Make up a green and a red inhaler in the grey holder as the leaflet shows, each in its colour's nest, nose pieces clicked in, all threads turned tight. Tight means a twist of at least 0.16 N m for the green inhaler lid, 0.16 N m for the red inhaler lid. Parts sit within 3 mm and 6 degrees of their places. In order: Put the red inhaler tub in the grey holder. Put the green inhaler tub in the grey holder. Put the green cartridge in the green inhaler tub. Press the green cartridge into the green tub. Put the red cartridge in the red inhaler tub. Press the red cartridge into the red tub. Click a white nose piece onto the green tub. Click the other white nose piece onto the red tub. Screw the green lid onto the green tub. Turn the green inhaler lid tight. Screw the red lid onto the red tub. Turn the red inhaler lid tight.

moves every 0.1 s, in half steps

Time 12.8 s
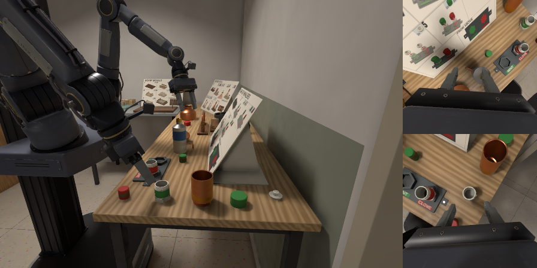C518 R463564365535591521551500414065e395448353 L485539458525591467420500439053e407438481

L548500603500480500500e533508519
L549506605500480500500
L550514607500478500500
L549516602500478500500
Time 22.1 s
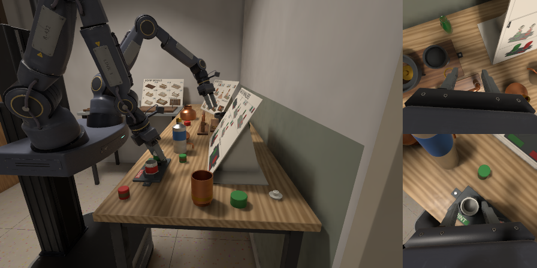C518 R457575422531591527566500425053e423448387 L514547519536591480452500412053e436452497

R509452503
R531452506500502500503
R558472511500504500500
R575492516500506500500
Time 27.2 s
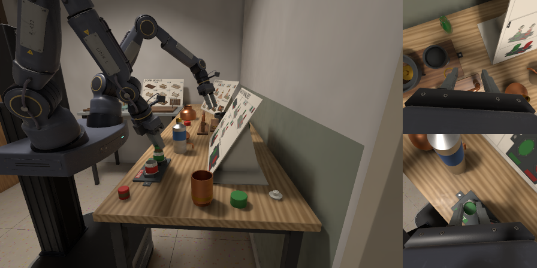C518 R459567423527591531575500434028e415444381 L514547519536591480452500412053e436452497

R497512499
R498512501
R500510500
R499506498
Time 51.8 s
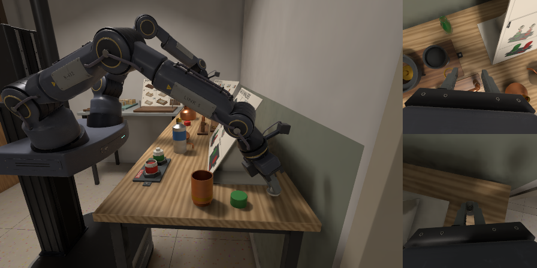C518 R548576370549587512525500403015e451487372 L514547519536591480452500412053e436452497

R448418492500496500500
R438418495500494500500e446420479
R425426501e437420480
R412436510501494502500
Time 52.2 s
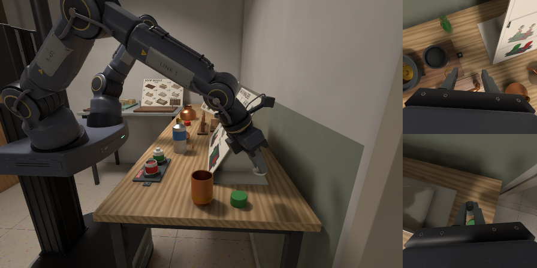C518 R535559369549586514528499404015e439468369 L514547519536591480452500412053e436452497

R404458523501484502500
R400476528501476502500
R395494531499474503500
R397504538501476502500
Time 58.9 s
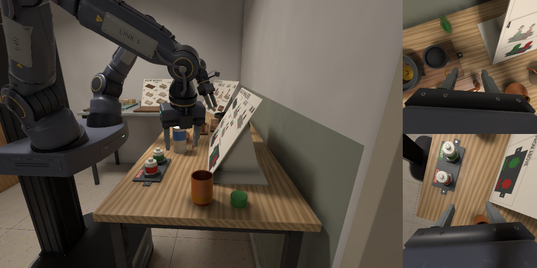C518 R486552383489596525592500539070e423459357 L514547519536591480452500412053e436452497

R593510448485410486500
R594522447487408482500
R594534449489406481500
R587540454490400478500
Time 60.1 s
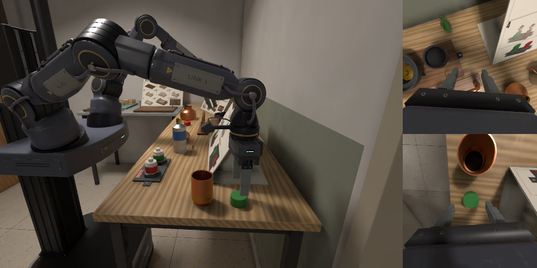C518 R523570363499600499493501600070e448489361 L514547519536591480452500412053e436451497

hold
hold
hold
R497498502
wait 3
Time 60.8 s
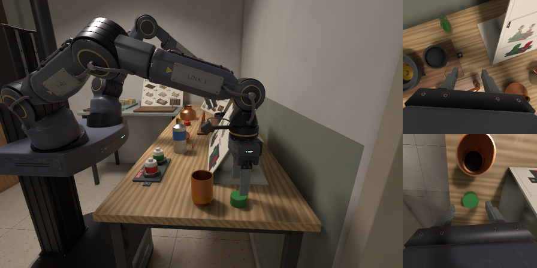C518 R522570364499600499493501600070e447489361 L514547519536591480452500412053e436452497

R498510501
R498524501502500499500e502520492
R498536501
R500542500501500497500
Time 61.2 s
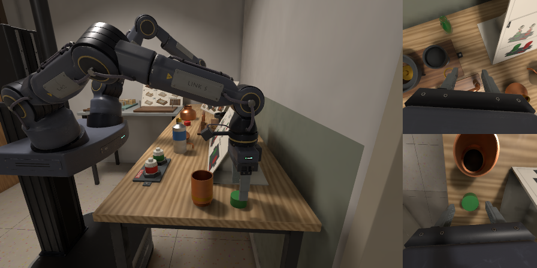C518 R522574364499600500493500600070e448492360 L514547519536591480452500412053e436452497

R499536503
R498526501500500500460
R498512501500500500460
R498506501500500500460
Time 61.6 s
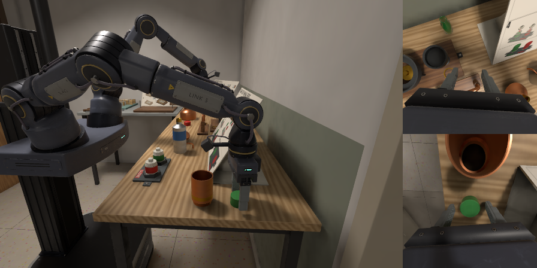C518 R523581364500600500493500600070e449495360 L514547519536591480452500412053e436452497

hold
R498500501500500500460
R498498501500500500460
R497498499500500500490
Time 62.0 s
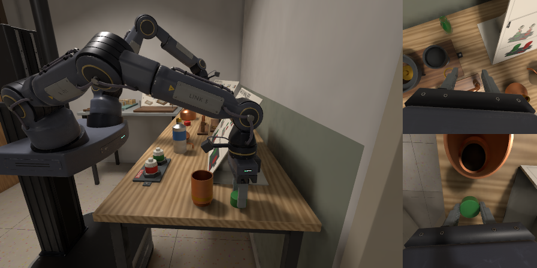C518 R523582364500600500493500600043e449495360 L514547519536591480452500412053e436452497

R497498499500500500490
R497498499499500498490
R498498501
hold
hold
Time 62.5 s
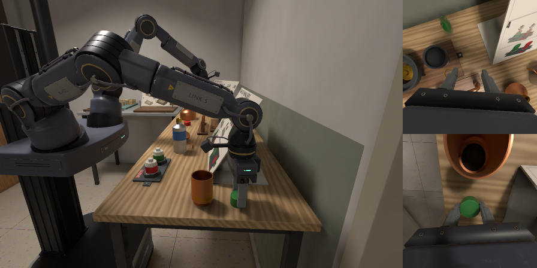C518 R523582364500600499493501600043e449495360 L514547519536591480452500412053e436452497

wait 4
R497486499500496500500
R497470499500492500500
R498442501502484499500
R497420502500478500500
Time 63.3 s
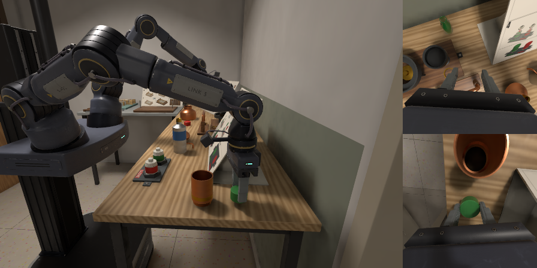C518 R522578364500600500489500599043e448491360 L514547519536591480452500412053e436452497

R492406506500468500500
R481406515500452500500
R458428534501426502500
R437450553501402502500e458448478
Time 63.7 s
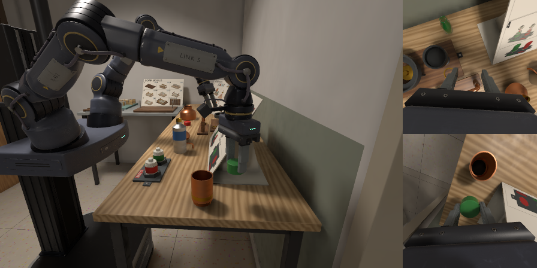C518 R520559366501600500459500591043e442480359 L514547519536591480452500412053e436452497

R427462563500394500500e456454475
R424462565500388500500
R425464564500390500500
R426464566501388502500
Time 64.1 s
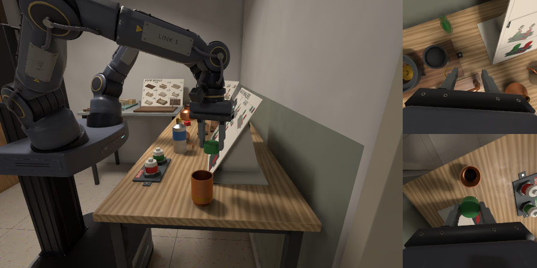C518 R503550381501600500403501526043e432470354 L514547519536591480452500412053e436452497

R423468568501386502500
R424474565500390500500e472482488
R425496564500392500500
R425516564501390502500
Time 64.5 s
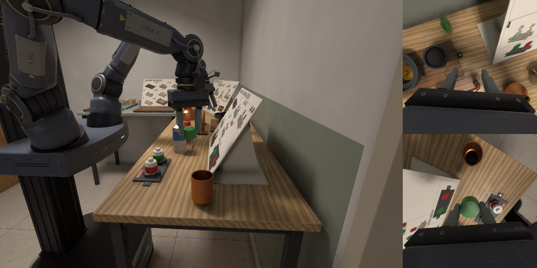C518 R489545394501600500411501455043e425465352 L514547519536591480452500412053e436452497

R425528567501388502500
R425530567502390499500
R424532565502390499500e515520494
R425532564500388500500e524528496
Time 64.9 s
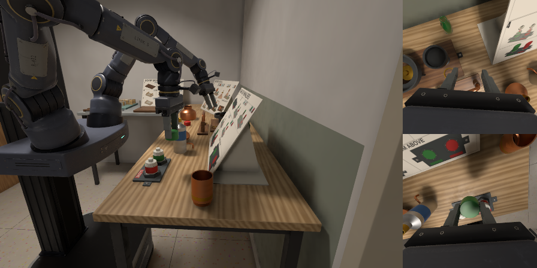C518 R473551408500600500472501404043e426466351 L514547519536591480452500412053e436452497

R427530563500388500500e531530503
R433530558500396500500e535530508
R456536538500430500500
R475544520501462502500
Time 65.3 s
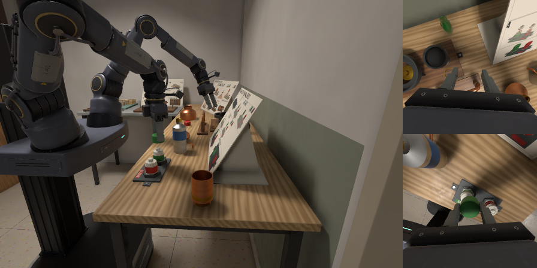C518 R458559421500600500552500414043e433473352 L514547519536591480452500412053e436452497

R489538508
R497526502
R499514498
hold
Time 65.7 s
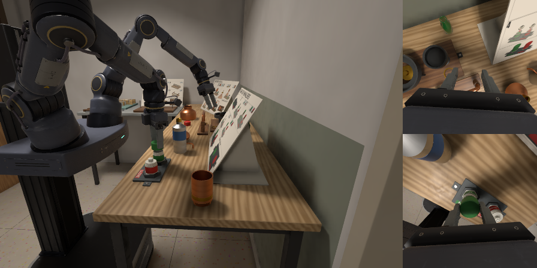C518 R457566422499600501557501418043e436476353 L514547519536591480452500412053e436452497

hold
hold
R498498501500498500500
R498498501499496498500
R501502502499484498500
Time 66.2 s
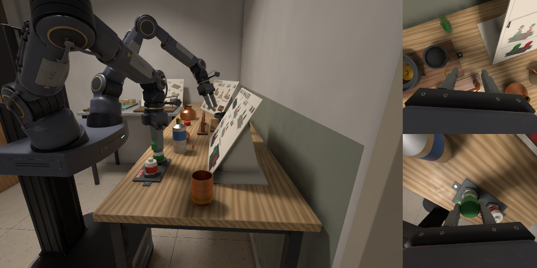C518 R457566422500600500558500419043e436476353 L514547519536591480452500412053e436452497

R501504502499472498500
R501506502500470500500
R498508501500474500500
R498510501502478499500
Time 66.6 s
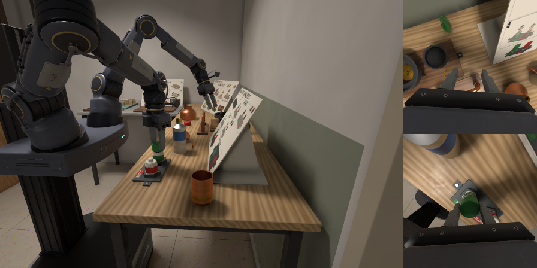C518 R458567422500600500573500432043e437478353 L514547519536591480452500412053e436452497

R497512499502480499500
R497512499500480500500
R499510498500480500500
R500508500500484500500
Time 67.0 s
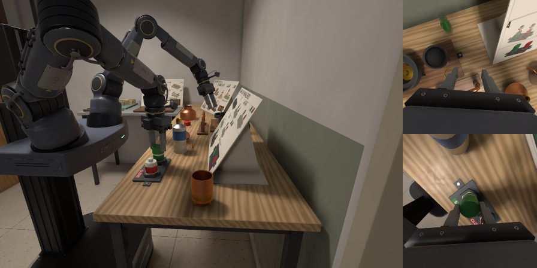C518 R458570422500600500583500444043e438480353 L514547519536591480452500412053e436452497

R498498501500502500500
hold
hold
hold
hold
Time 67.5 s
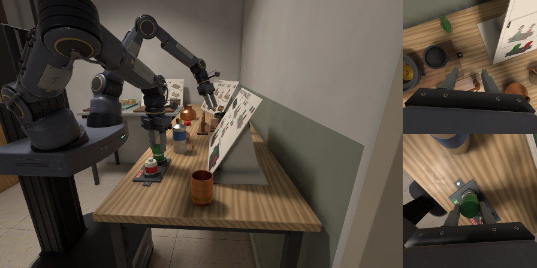C518 R458570422500600500582500443043e438480353 L514547519536591480452500412053e436452497

hold
R498500501500522500500
R498502501500550500500
R497502499502580499500
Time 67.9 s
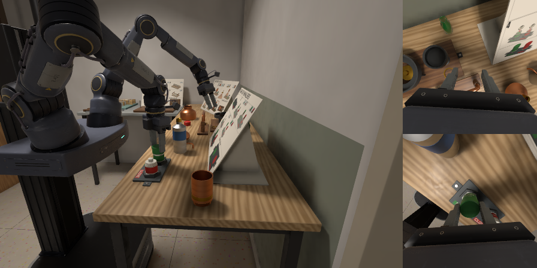C518 R458570422500600500571500430043e438479354 L514547519536591480452500412053e436452497

R497502499502602499500e495482511
R498502501500612500500
R498502501500616500500
R498502501500612500500
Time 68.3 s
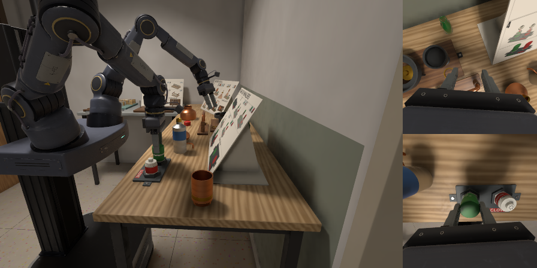C518 R457570422501600500491500400043e437473357 L514547519536591480452500412053e436452497

R497502499502614499500e493480515
R497502499502616499500
R498502501500614500500
R500502500501614502500
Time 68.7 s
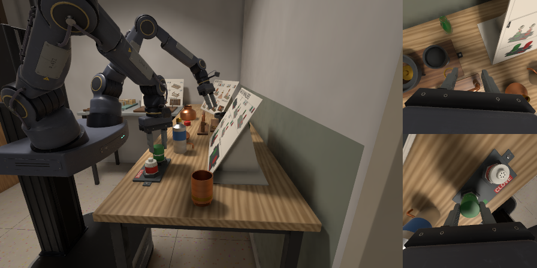C518 R458570422500600500420500440043e435468361 L514547519536591480452500412053e436452497

R497502499502614499500
R497502499502616499500e493480522
R498502501500614500500
R498502501501614502500
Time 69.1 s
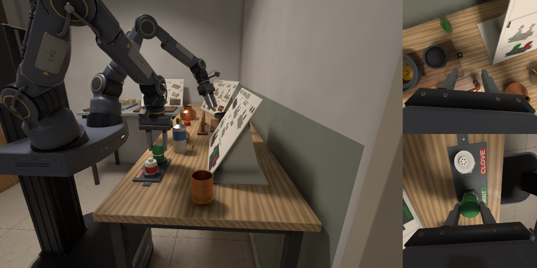C518 R457570422501600500400501509043e433463366 L514547519536591480452500412053e436452497

R498502501500616500500
R497502499502612499500e493482525
R497502499502614499500
R497502499502616499500
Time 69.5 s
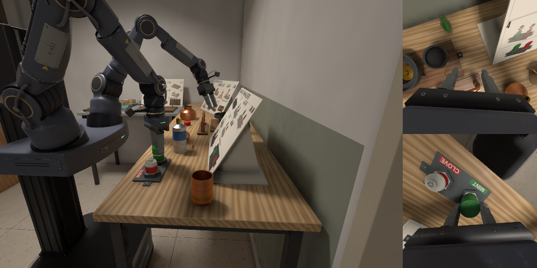C518 R457570422501600500449500586043e431458371 L514547519536591480452500412053e436452497

R498502501500616500500
R498502501501616502500
R497502499503614501500e492488527
R497502499502614499500
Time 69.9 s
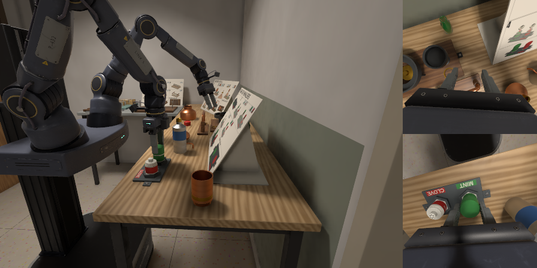C518 R457570422500600500530500595043e428453378 L514547519536591480452500412053e436452497

R498502501500614500500
R498502501500616500500
R498502501502616499500e493488532
R498502501502616499500
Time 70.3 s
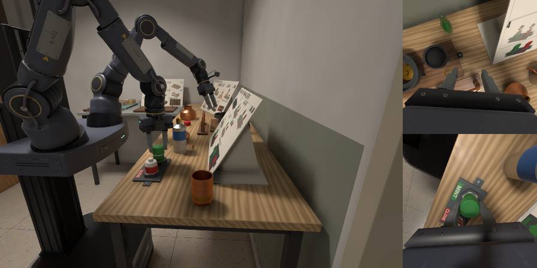C518 R457570422500600500591500541043e426450385 L514547519536591480452500412053e436452497

R498502501500616500500
R498502501500614500500
R498502501502614499500
R497502499502616499500e484490555
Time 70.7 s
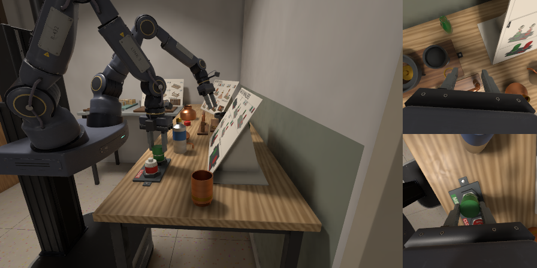C518 R457570422500600500592500460043e423447393 L514547519536591480452500412053e436452497

R498502501500606500511e480490570
R498502501500570500500
hold
hold
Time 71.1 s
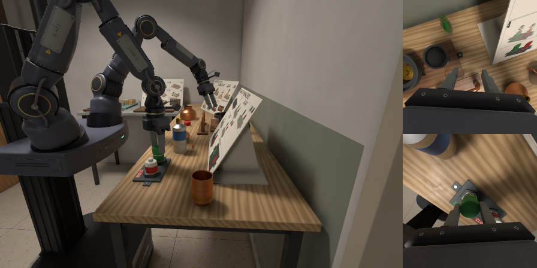C518 R457570422500600500568500426048e420445402 L514547519536591480452500412053e436452497

hold
hold
R499498498500496500500e500500507
R499498498500478500500e498500511
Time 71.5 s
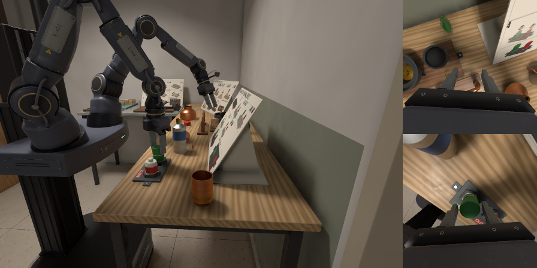C518 R458570422500600500570500429054e420445403 L514547519536591480452500412053e436452497

R497500499499454498500
R497500499499424498500
R497498499500400500500
R499498498500388500500
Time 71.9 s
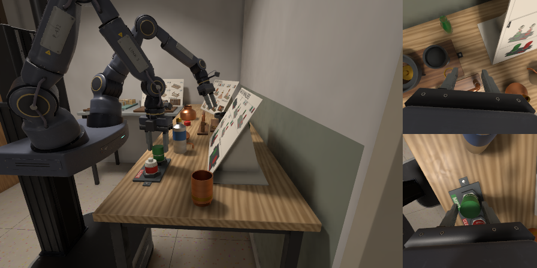C518 R457571422500600500596500471054e421446400 L514547519536591480452500412053e436452497

R499500498500386500500
R497500499500388500500
R498498501500388500500
R497498499500386500500e518514456
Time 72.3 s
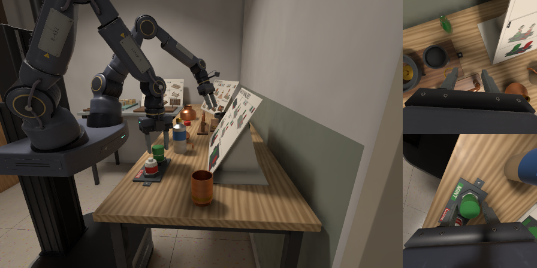C518 R457570422500600500579500561054e424448392 L514547519536591480452500412053e436452497

R499500498500388500500
R499500498500388500500
R498500501500388500500
R497498499500386500500
